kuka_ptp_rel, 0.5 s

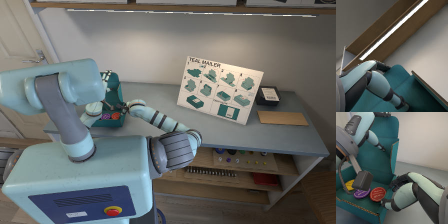R joints 39 30 -42 112 44 -79 111, 496 -11 76, 10 64 -76, 98 -19 -3, 33, tips 17 21 104, 19 66 105, 4 66 105. L joints 34 13 -26 91 -76 -20 105, 622 35 203, 91 -33 -25, -24 7 -97, 81, tips 12 9 104, 18 -94 102, 3 -91 105. Torso joints 276. Base. Camera -270 -193 820, 70 -7 -71, -11 -99 -1

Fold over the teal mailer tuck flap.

R: PTP_REL {A1 0.09, A2 -0.02, A3 0.01, A4 -0.19, A5 0.07, A6 0.10, A7 -0.09}
R: GRIP(44.0)
R: SET_thumb({thumb_x 0.0, thumb_y -9.0, thumb_z 0.1})
R: SET_index({index_x 0.7, index_y 6.0, index_z 0.3})
R: SET_middle({middle_x 0.0, middle_y 3.2, middle_z -0.2})
L: PTP_REL {A1 -5.44, A2 10.40, A3 -7.53, A4 20.09, A5 47.51, A6 -15.80, A7 -33.34}
L: SET_index({index_x -1.0, index_y 5.9, index_z 1.6})
L: SET_middle({middle_x -0.2, middle_y 2.8, middle_z 0.1})
